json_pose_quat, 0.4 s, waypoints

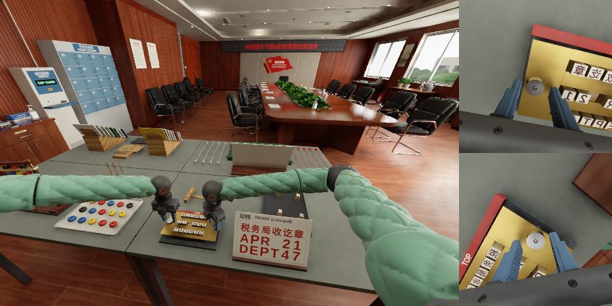R 647 -100 65, 0 0 -100, -92 -39 0, 42. L 739 105 65, 0 0 -100, -41 -91 0, 42. Camera 154 -26 724, 84 -25 -49, -28 -96 0
{"right": {"position": [0.647, -0.100, 0.065], "rotation": [0.001, -0.834, 0.552, 0.002], "gripper": 0.042}, "left": {"position": [0.739, 0.105, 0.065], "rotation": [0.000, 0.978, -0.209, -0.001], "gripper": 0.042}}

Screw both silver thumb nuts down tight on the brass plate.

{"right": {"position": [0.637, -0.101, 0.126]}, "left": {"position": [0.730, 0.119, 0.126], "rotation": [0.000, 0.978, -0.208, -0.001]}}
